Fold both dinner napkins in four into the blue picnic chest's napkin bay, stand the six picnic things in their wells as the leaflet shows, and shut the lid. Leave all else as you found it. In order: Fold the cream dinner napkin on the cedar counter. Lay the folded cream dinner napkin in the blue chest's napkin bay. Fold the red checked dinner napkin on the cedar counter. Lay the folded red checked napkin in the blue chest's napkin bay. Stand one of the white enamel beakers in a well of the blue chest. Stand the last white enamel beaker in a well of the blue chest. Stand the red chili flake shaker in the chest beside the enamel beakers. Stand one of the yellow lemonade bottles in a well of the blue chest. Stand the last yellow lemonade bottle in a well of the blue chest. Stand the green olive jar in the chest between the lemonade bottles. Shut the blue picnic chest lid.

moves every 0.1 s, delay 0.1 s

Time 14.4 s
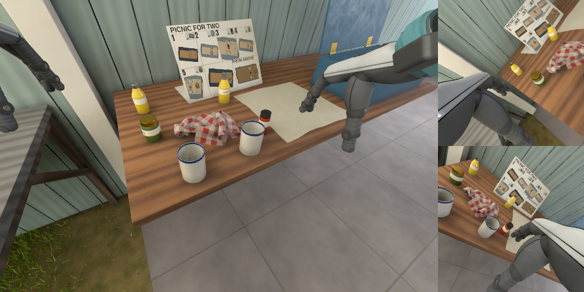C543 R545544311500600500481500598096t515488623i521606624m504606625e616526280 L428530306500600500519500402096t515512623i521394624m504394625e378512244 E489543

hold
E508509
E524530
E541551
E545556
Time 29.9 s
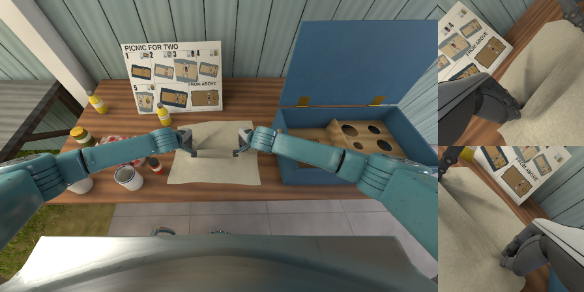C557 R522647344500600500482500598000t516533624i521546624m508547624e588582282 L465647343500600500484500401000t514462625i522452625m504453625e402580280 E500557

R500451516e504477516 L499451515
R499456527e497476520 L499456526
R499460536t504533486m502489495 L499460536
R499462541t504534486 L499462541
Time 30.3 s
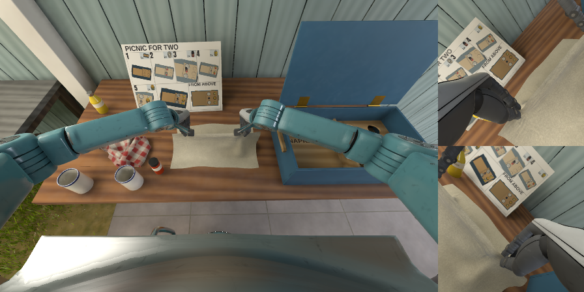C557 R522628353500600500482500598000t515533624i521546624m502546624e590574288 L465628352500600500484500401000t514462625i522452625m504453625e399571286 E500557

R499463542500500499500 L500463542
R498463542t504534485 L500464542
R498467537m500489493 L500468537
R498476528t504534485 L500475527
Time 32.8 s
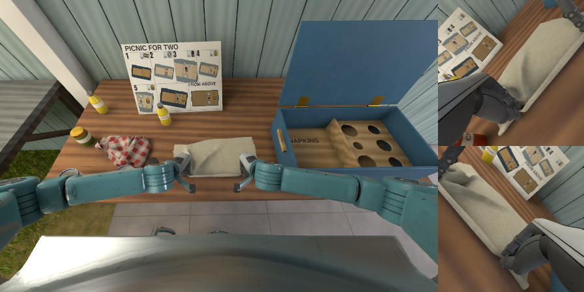C557 R522651317500600500482500598000t515533624i521547624m505547626e596587271 L466651316499600500484499401000t514462625i522452625m504453625e394584270 E500557

R500499500t502521492i499492495m499500497 Lt504477490i498509495m501501497
Rt500497499i500516502m499514500 Lt502503498i500487501m500486500
Rt499480501i500527502m499529501 L500499500t501523500i500471501m499472501
R500499500t499475501i500531501m500527501 Lt501529500i500472500m499470500
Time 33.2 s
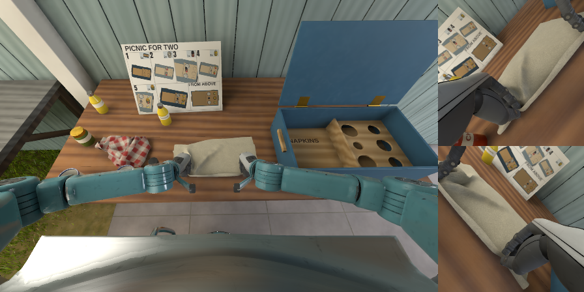C557 R522651317500600500482500598003t516536623i522553625m504554625e596587271 L466651316499600499484499401000t514461624i522447625m505446625e394584270 E500557

R500496499t500480501i499521500m500517500 L500496499t500524500i499479499m500479499
R500493498t500492499i500511499m500510499 L500493498t500510499i499490499m500490499
R500488497t500499499i500503499m500505499 L500487497e496494503
R499483497500499500500 L501483497500501500500e495492504
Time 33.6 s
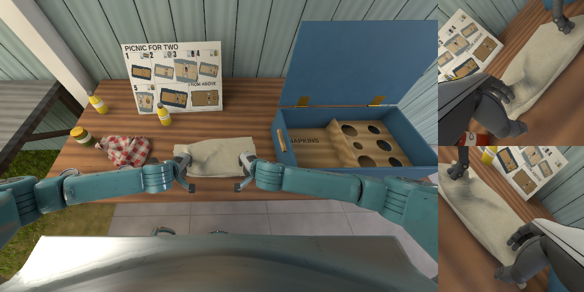C557 R522649316500600500482500598051t515513624i521580626m504578625e596587271 L466648315499600500484499401052t515487624i521420625m504420625e394583270 E500557

R497482500500496500500m500501500 L503483497500504500500t500499500e495492504
R493485505500491500500 L507485498500508500500
R488490512500484500500e500487516 L512490500500515500500
R483494519500479500500e496484521 L517494502500521499500
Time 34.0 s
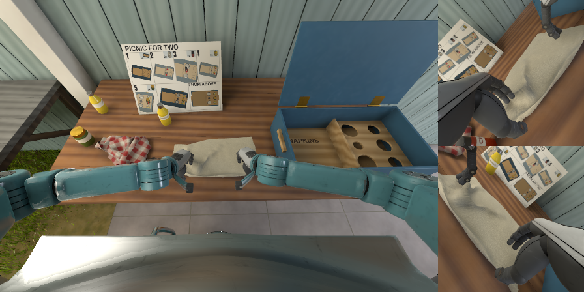C557 R520642317500600500472500596052t515513624i521580625m504581625e597584273 L468642314499600500476500403052t515487624i521419625m504419625e392580272 E500557

R480496522499476500500 L519496504500524499500
R480496522499475500500 L520496504500525500500
R480496521500475500500 L520496504500525500500
R480496521500475501500 L520496504500525499500
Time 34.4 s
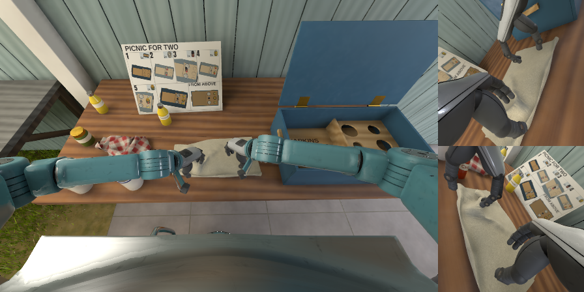C557 R512640326501600499441501581052t515513624i521580625m504581625e595577282 L476640316499600500444500417052t515486624i521419625m504419625e393576277 E500557

R480496522500475501500 L520496504500525499500
R480495522500475500500 L520496503499524500500e511481523
R480495522500475500500 L520496503499524500500e515479525
R481496522500475500500 L520496504500525500500e517478525
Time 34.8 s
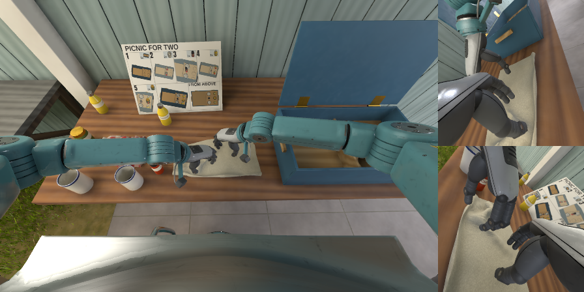C557 R503638335501600500416501554052t515513624i521580625m504581625e587569293 L484638317500600500418500443052t515486624i521419625m504419625e396570285 E500557

R481496522500476500500 L519497503500525499500
R481496520500477500500 L518496503500523499500
R485496515500482501500 L514497503500517500500
R490498509500487501500 L510498502500512500500
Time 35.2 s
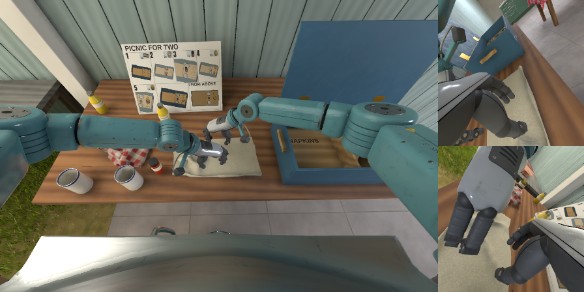C557 R495637344501600500403501523052t515513624i521580625m504581625e574564300 L492637319501600500404501474052t515486624i521419625m504419625e404561295 E500557

R495499504 L505499500
hold
hold
hold
hold
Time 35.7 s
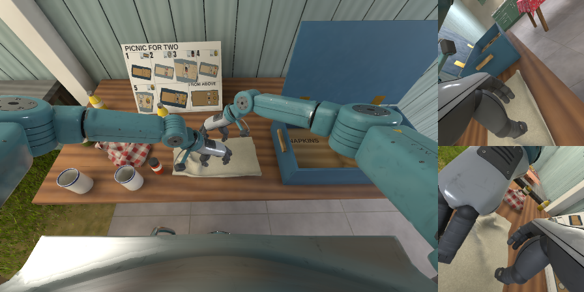C557 R494636346500600500401500515052t515513624i521580625m504581625e568565301 L494636319501600500402501481052t515486624i521419625m504419625e408558297 E500557

hold
R499513494500498500500 L496513493500499500500
R498526489500496500500 L494525488500497501500
R498534490 L495532489
R499532496 L498532496500499500500
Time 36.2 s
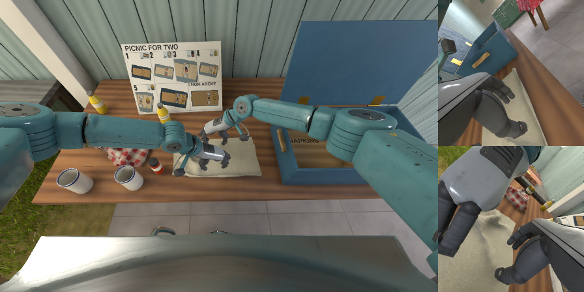C557 R493642344500600500401500513052t515513624i521580625m504581625e567568299 L493642316500600500402500479052t515486624i521419625m504419625e407562296 E500557

R500526499 L499526499
R500517499 L500517500e506506500
R500510500 L500510499
R501508500 L499508499
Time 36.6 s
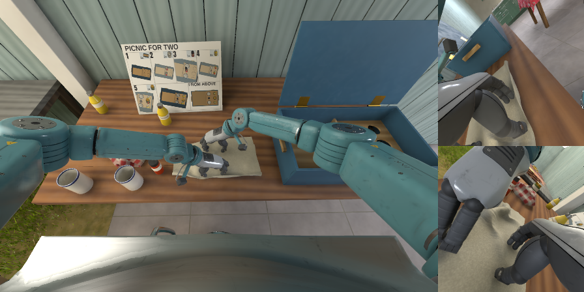C557 R493652343500600500401500512052t515513624i521580625m504580625e562574296 L492652315500600500402500478052t515487624i521420625m504420625e409567294 E500557

hold
Rt500501501i499502501
Rm500502501
Rm500503501 Li501499501m500499501
R502509500t500504500i500498500m500499501 Lt500497501i501502501m500502501
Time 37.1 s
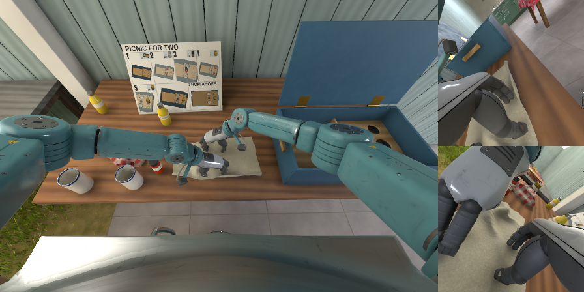C557 R492652343500600500401500512052t515512624i521579626m504579625e562575297 L493652316500600500402500478052t515487624i521420625m504420625e410567295 E500557

Rt500505500i500495500m500496501 Lt500495500i500505500m500504500
Ri500495500m500495500 Li500505500m500505500
R503509499i500495500m500495500 L498509499i500505500m500505500
Rt500501500i500494500m500495500 Lt500499500i500505500m500505500
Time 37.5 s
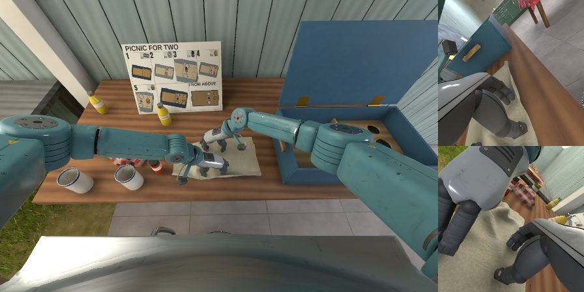C557 R492652343500600501401500512049t515512625i521576626m504576625e561575297 L493652316500600500402500478048t515487624i521423625m504424625e410567295 E500557

Rm500495500 Li500505500m500505500
Ri500494500m500495500 Li500505500m500505500
Ri500494500m500495500 Li500505500m500505500
Ri500494500m500495500 Li501505500m500505500
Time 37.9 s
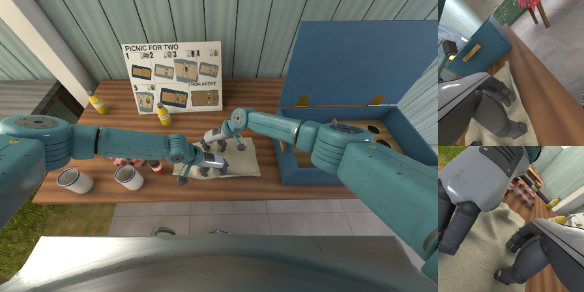C557 R492652343499600501401499512045t515512624i521572626m504571625e561575297 L493652316501600500402501478045t515487624i521426625m504429625e410567295 E500557

Ri500494500m500495500 Li501505500m500505500
Ri500494500m500495500 Lt500499500i501506500m500505500
Ri500494500m500495500 Lm500505500
Ri500494500m500495500 Li500506500m500505500
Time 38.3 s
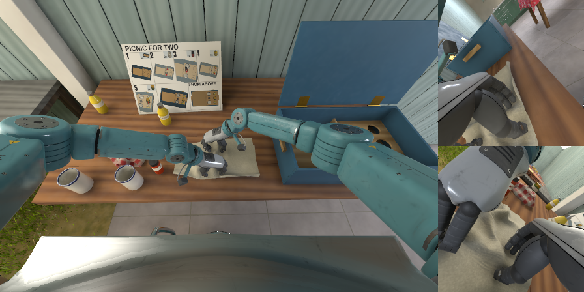C557 R492652343499600501401499512039t516512625i521566626m504565625e561575297 L493652316501600500402501478041t515488624i521430626m504434625e410567295 E500557

Ri500494500m500495500 Lt500499500i500506500m500505500
Ri500500499m500495500 Li500506500m500505500
Rm500495500 Li500501500m500505500
Ri500502500m500495500 Lm500506499
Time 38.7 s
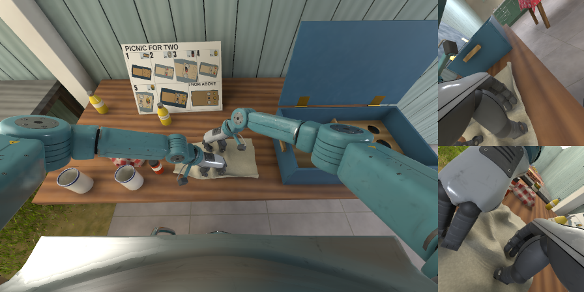C557 R492652343499600500401499512034t516513624i521562625m504560625e561575297 L493652316501600501402501478036t515488624i521435626m504438626e410567295 E500557

Rm500495500
Ri500502500m500496500 Lt501491500i500506499m500502499
Rm500496500 Lt501478497i500514496m500505498
Rm500496500 Lt503466493i500521493m500509496
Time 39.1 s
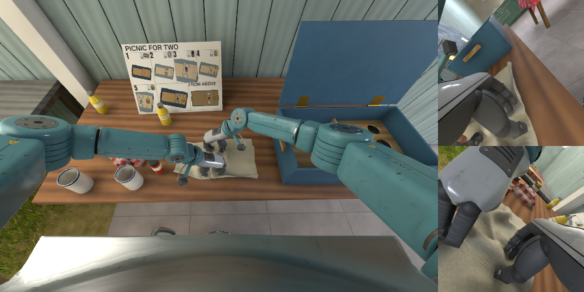C557 R492652343500600500401500512031t516513624i521562625m504554625e561575297 L493652316501600500402501478033t515486624i521436625m504441625e410567295 E500557

Ri500503501m500496501 Lt503465490i499520492m501511495
Rm500496501 Lt503475492i499515494m501510496
Rt498505500m500501501 Lt503482493i499514495m501509497
Rt499517498i500495499m500498499 Lm500509497
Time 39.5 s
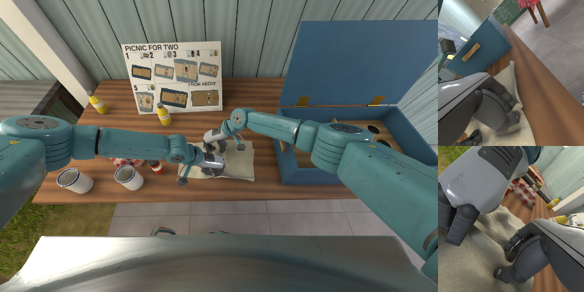C557 R492652343500600500401500512029t517513624i521563625m504550625e561574297 L493652316500600500402501478002t514465621i519449622m505448623e410567295 E500557

Rt500530494i500487496m500494496 Lt504480493i500515494m500510497
Rt501537490i500481493m501490495 Lt505478492i501516494m500510497
Rt501530490i499484493m501490495 Li500516494m501511497
Ri499488496m501491497 Lt504476491i496516494m501512496
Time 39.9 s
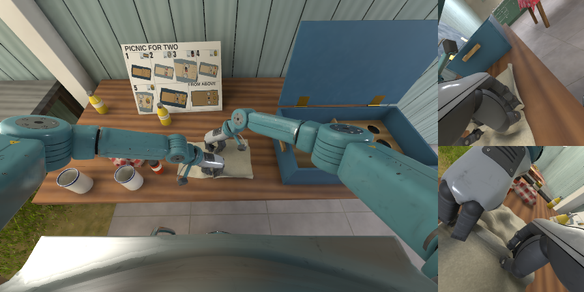C557 R493653343501600500401501512000t519535621i521553622m505545622e561575297 L493652316501600500402501478000t514466622i522452623m504450624e410567295 E500557

Lt504475490i498516493m500512495
Rt499520493i500487496 Lt505473490i498518492m499512495
Rt499522491i500486494 Lt505472489i498518491
R502502500t499524491i500485494e501498501 L496504499i498519491
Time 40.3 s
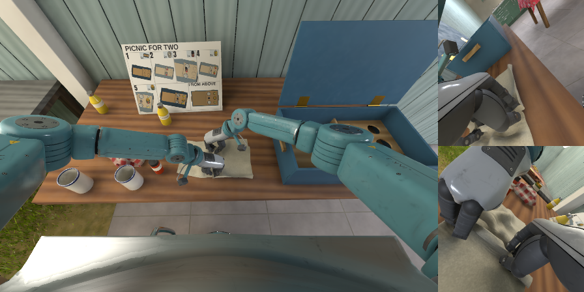C557 R492652343500600500401500512000t520535622i520551623m504543623e561575297 L493652316501600501402501478000t513467623i521453624m504453625e410567295 E500557

R502495500e506493503 L496496498t505470488
R501481501t499525490i499484493e513487506 L497482499i498519490m501512494
R500463501i503483492e519479509 L500464499t505468487i497519489m501512493
R501451501t499524489e521472511 L500452499
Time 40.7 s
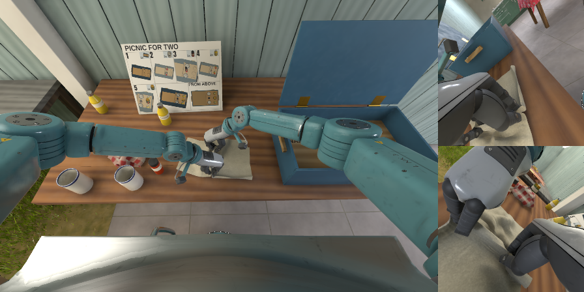C557 R493647342500600500401500512000t520537622i517551624m504542623e564572297 L492646315500600500402500478000t513468623i521454624m504452626e408565294 E500557

R501447501e520470510 L500449499
R501448502e517471509 L500449500
R501448502e514471508 L500449501
R501447504e510471507 L500449503
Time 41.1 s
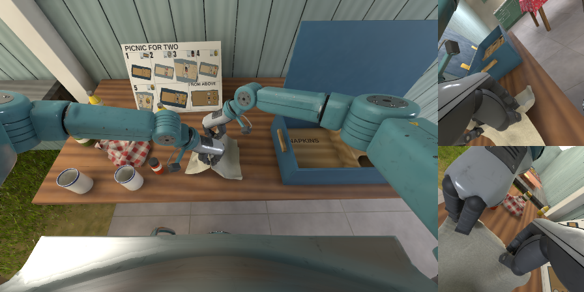C557 R493626342500600500401500512000t521537622i519551624m504542623e572560302 L492625315500600500402500478000t514467623i521454624m504452626e403554296 E500557

R500447506e507472505 L500450505
R500447508499501501500e504473505 L500450507
R500448510 L500450510499501500500
R501448512500502500500 L500451512
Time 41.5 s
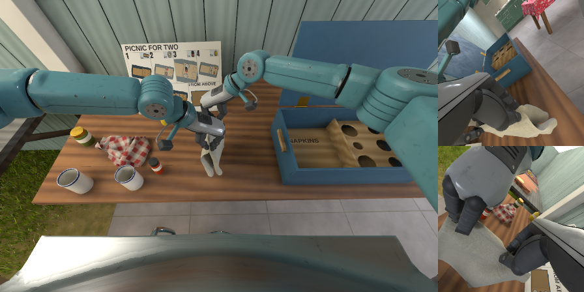C557 R493604345499600500401500513000t521537622i519551624m504542622e575549304 L492603318500600500402500478000t514467623i521454624m504452626e400542298 E500557

R500448513 L500451513500501501500
R500448513 L500451512500501501500
R500450512500501500500e493473503 L500452512
R500458510e493475502 L500459510499501500500
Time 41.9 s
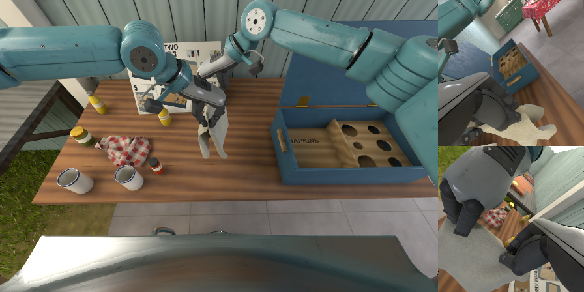C557 R493583350500600500401500514000t521537622i519551624m504542622e574539306 L492582323499600500402499480000t514467623i521454624m504452626e400531298 E500557

R500470507 L500471507
R500482504499501500500 L500483504
R500493502
R500499501500500500500
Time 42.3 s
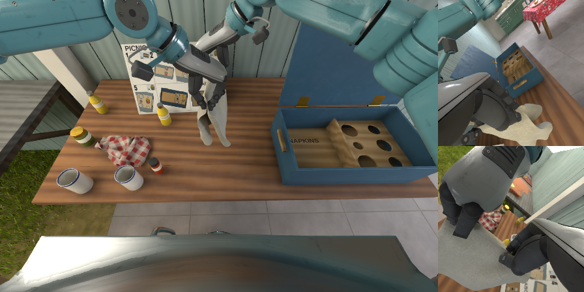C557 R493571353500600499401500516000t521537622i519551624m504542622e571531306 L492571326499600499402499481000t514467623i521454624m504452626e401526298 E500557

hold
hold
R500500500
hold
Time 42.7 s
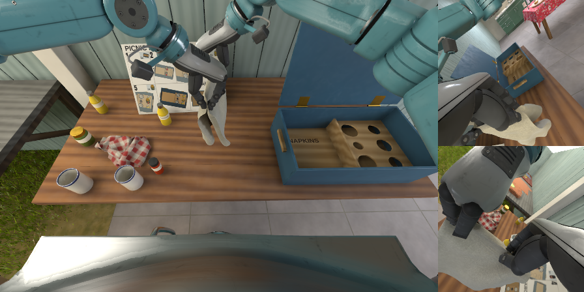C557 R493571353500600500401500515000t521537622i519551624m504542622e571531306 L492571326499600499402499481000t514467623i521454624m504452626e402526298 E500557

hold
hold
L500500500
hold
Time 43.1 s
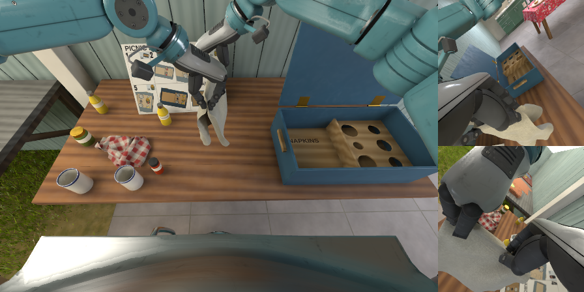C557 R493571353500600500401500515000t521537622i519551624m504542622e571531306 L492571326499600499402499481000t514467623i521454624m504452626e402526298 E500557

hold
hold
hold
hold
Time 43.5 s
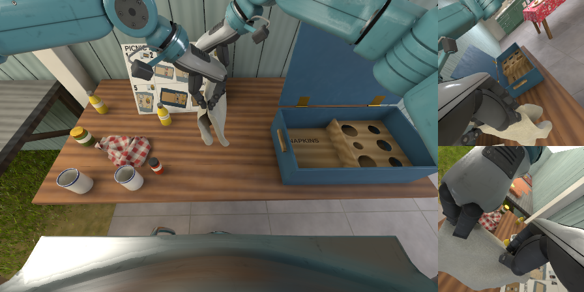C557 R493571353500600500401500515000t521537622i519551624m504542622e571531306 L492571326499600499402499481000t514467623i521454624m504452626e402526298 E500557

hold
hold
hold
hold
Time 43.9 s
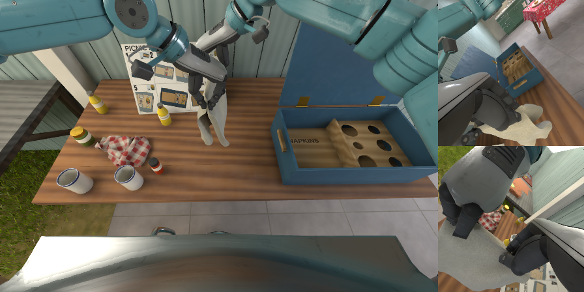C557 R493571353500600500401500515000t521537622i519551624m504542622e571531306 L492571326499600499402499481000t514467623i521454624m504452626e402526298 E500557

hold
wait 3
B500497500
B500489500
B501477501
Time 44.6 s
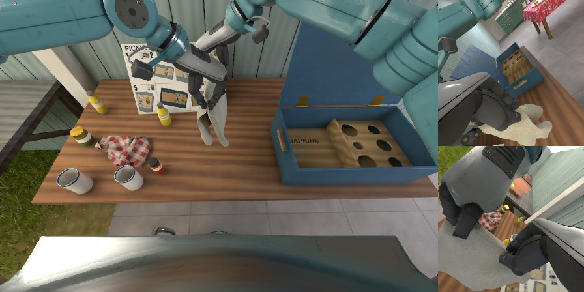C557 R493571353500600500401500515000t521537622i519551624m504542622e572531306 L492571326499600499402499481000t514467623i521454624m504452626e402526298 E500557

B501465501
B501454502
B501446502
B502441502
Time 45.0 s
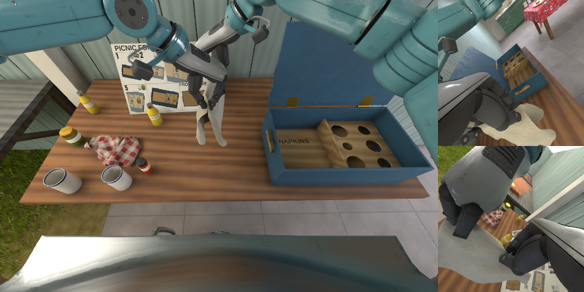C557 R493571353500600500401500515000t521537622i519551624m504542622e572531306 L492571326499600499402499481000t514467623i521454624m504452626e402526298 E500557

B502437502
B502435502
B502435502
B502438502
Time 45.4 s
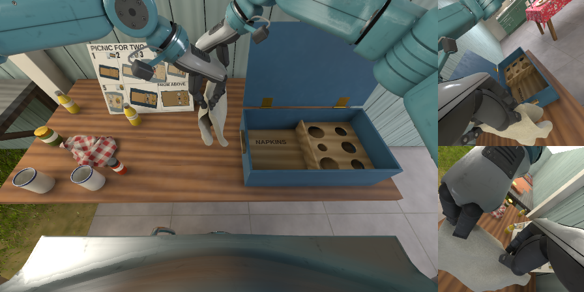C557 R493571353500600500401500515000t521537622i519551624m504542622e571531306 L492571326499600499402499481000t514467623i521454624m504452626e402526298 E500557

B501444502
B501451502
B501459502
L498500500 B501469501
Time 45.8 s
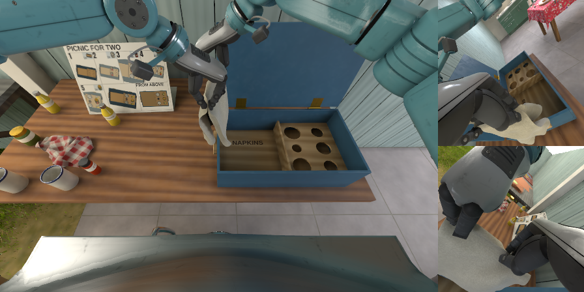C557 R493571353499600500401500515000t521537622i519551624m504542622e571531306 L492571326499600499402499481000t514467623i521454624m504452626e401526298 E500557

B501480501
B500491500
hold
hold
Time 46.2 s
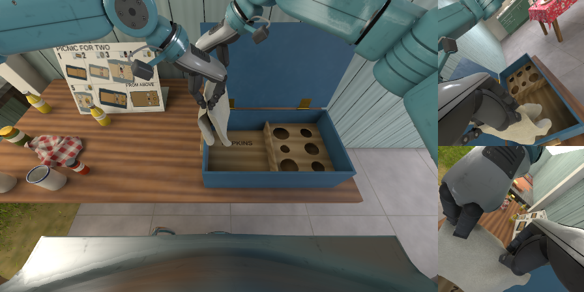C557 R493571353499600500401500515000t521537622i519551624m504542622e571531306 L492571326499600499402499481000t514467623i521454624m504452626e401526298 E500557

hold
hold
hold
hold
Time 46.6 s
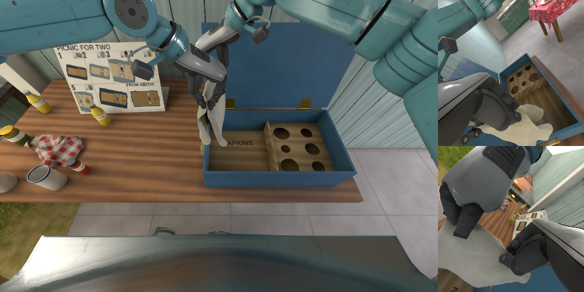C557 R493571353500600500401500515000t521537622i519551624m504542622e571531306 L492571326499600499402499481000t514467623i521454624m504452626e401526298 E500557

hold
hold
hold
hold
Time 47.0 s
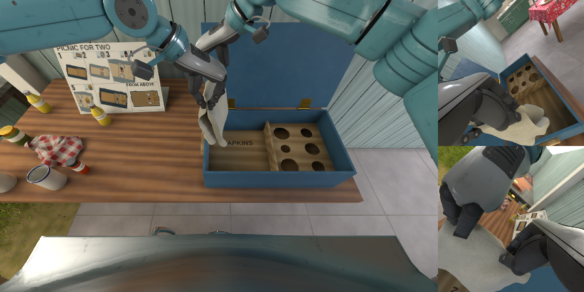C557 R493571353500600500401500515000t521537622i519551624m504542622e571531306 L492571326499600499402499481000t514467623i521454624m504452626e402526298 E500557

R504506496 L505506496
R509513492500501500500 L511514492500501500500
R516524486 L517524486501501500500
R518532483500501500500 L519532483501501499500
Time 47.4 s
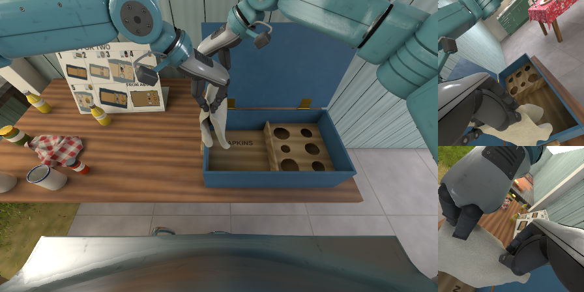C557 R495574351500600500401500516000t521537622i519551624m504542622e574532306 L494574324499600499402499481000t514467623i521454624m504452626e403527299 E500557

R508537487 L509537486
R495538493500501500500 L496539492
R485540497e490516502 L486540497e490518495
R482540499 L482540499e487517493
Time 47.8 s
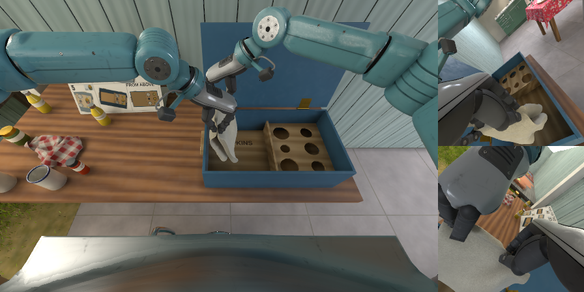C557 R498589346500600500402500517000t521537622i519551624m504542622e580540304 L498589319500600500402500482000t514467623i521454624m504452626e404534300 E500557

R481539500 L481539500
R484538500 L483538500
R497532500 L496532500
R512525500 L512525500
